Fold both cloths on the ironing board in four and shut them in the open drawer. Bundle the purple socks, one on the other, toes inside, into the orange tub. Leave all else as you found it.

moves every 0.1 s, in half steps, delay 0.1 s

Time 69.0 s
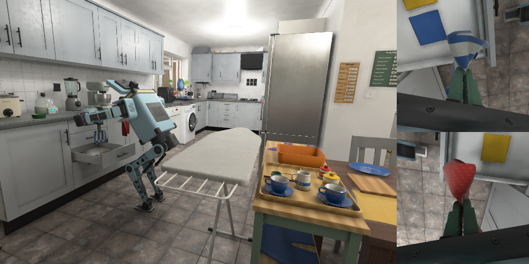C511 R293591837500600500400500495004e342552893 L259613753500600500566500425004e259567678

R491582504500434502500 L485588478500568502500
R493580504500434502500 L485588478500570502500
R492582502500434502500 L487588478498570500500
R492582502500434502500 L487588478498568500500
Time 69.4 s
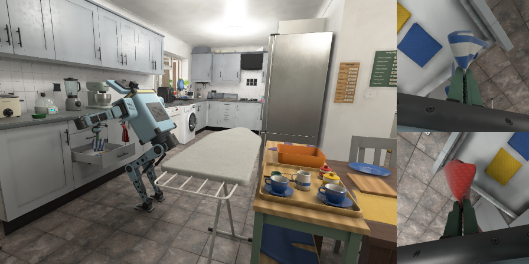C511 R291609838500600500415500447004e344560893 L257633748500600500519500402004e263573673

R493582504500434502500 L488590480500568502500
R493578504500434502500 L489588484500564502500
R494568501500444500500 L495582497496546503500
R494554501500456500500 L505572513495528503500
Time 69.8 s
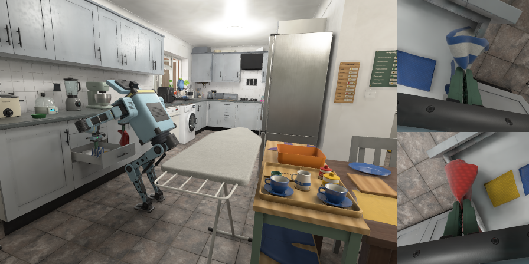C511 R290628838500600500453500412004e345570892 L254654745499600499469499405004e266580672

R496530503500474502500 L510562529491514504500
L514556536487504505500
L517552541483500508500
L519550545481498508500
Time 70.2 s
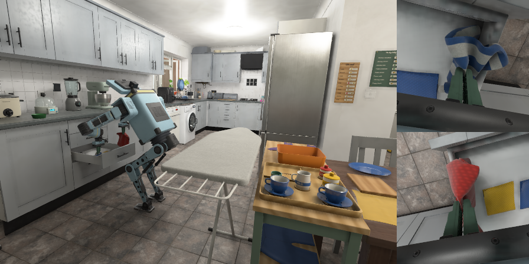C511 R289632839499600500464500407004e345571892 L257667752496599489464488408004e265588685

L519548545481498508500
L517546545481500508500
L517544545479500508500
L517540543479500508500
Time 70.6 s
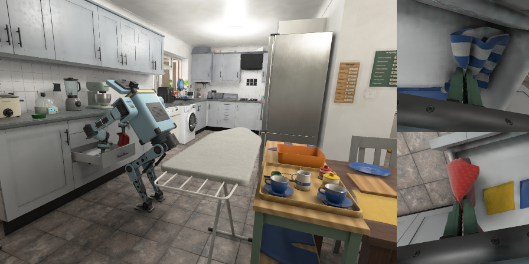C511 R289632839499600500464500407004e345571892 L260677761491597476465475410004e266594700

L516528540483500508500
L515516534485500507524
L508508521
hold
